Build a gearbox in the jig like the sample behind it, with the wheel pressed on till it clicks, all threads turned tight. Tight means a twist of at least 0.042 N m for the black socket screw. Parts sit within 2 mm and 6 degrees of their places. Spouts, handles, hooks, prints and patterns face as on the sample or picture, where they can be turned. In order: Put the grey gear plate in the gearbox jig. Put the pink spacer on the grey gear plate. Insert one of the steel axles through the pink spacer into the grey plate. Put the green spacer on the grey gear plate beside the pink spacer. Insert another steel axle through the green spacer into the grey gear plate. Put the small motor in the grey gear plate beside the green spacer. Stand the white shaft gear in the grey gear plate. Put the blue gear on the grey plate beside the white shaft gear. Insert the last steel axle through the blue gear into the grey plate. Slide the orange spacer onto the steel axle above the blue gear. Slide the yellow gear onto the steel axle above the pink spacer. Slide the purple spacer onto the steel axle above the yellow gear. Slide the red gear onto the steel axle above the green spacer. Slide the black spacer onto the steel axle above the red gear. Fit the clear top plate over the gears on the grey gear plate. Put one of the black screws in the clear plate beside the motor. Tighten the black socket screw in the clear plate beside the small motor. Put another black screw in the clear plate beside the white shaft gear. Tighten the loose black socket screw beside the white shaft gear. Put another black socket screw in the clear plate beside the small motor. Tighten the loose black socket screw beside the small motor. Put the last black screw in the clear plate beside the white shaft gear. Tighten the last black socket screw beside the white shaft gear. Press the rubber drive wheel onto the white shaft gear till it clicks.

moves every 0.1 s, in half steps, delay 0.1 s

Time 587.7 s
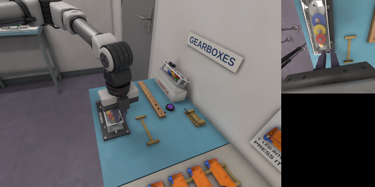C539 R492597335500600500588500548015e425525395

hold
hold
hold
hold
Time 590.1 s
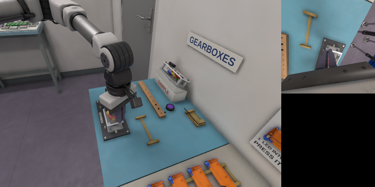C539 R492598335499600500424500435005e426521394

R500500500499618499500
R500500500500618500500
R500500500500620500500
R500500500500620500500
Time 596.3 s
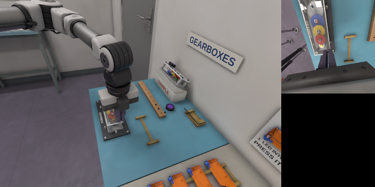C539 R492598335500600500595500530005e425529395

R500502500500618500500
R500502500500618500500
R500500500500618500500
R500500500500618500500e499494501
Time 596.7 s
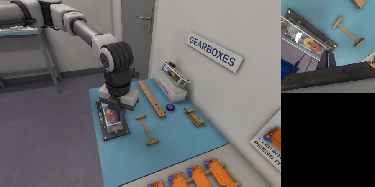C539 R492598335500600500587500450005e425526395

R500500500500620500500
R500502500500620500500
R500502500500618500500
R500502500500618500500
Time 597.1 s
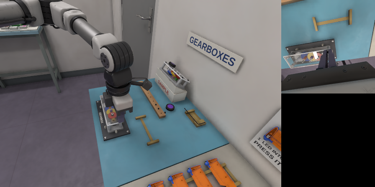C539 R492598335500600500522500402005e426524395

R500502500500620500500
R500502500500620500500e500500500
R500502500500618500500
R500502500500618500500
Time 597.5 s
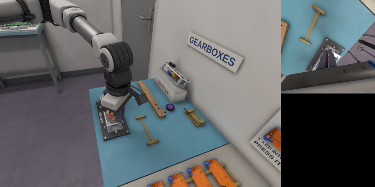C539 R492598335500600500442500418005e426523395

R500502500500618500500
R500502500500620500500
R500502500500620500500
R500502500500618500500
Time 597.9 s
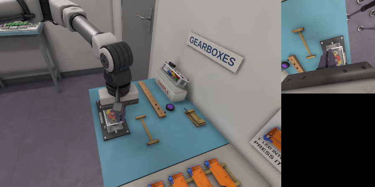C539 R492598335500600500401500488005e426521394

R500502500500618500500
R500502500500620500500e499500501
R500502500500620500500
R500502500500618500500
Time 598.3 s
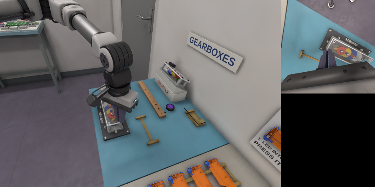C539 R492598335500600500424500565005e426520394

R500502500500618500500
R500502500500618500500e500500500
R500502500500620500500
R500502500500620500500
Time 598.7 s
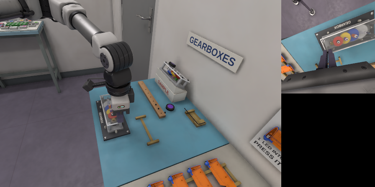C539 R492598335500600500496500600005e426520394

R501502499500612500510
R501502499500572500500
R500502500500530500500
hold
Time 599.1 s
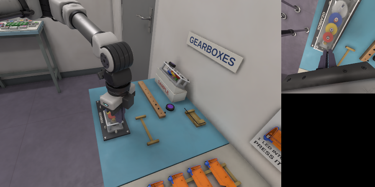C539 R492598335500600500556500583005e427519394

hold
hold
hold
hold
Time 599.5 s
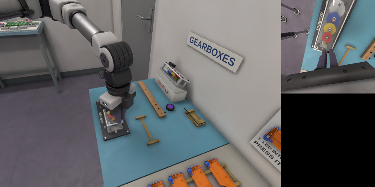C539 R492598335499600500557500582015e427519394

hold
hold
R503498500500454500500
R503498500500408500500
R500498500500382500500
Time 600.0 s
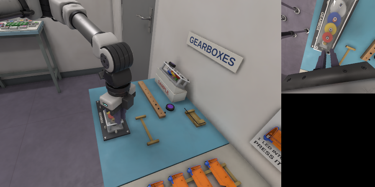C539 R492598335500600500539500592015e427519394

R500498500500382500500e494510503
R500500500500382500500
R500500500500382500500
R500498500500380500500
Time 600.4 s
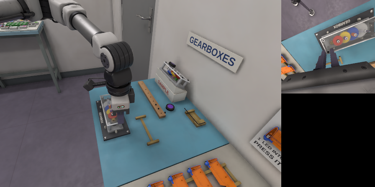C539 R492598335500600500459500591015e426520394

R500500500500380500500
R500502500500380500500
R500502500500382500500e497512503
R500500500500382500500
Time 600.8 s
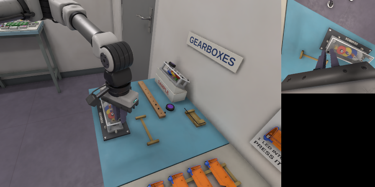C539 R492598335500600500405500531015e426521394

R500500500500382500500
R500500500500380500500
R500500500500380500500
R500500500500382500500
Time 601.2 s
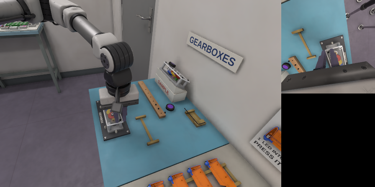C539 R492598335500600500413500450015e426522395

R500500500500382500500
R500500500500382500500
R500500500500380500500
R500500500500380500500
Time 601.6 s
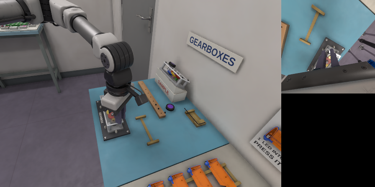C539 R492598335499600500478500403015e426523395

R500500500500382500500
R500500500500382500500
R500500500500382500500e496516502
R500500500500380500500
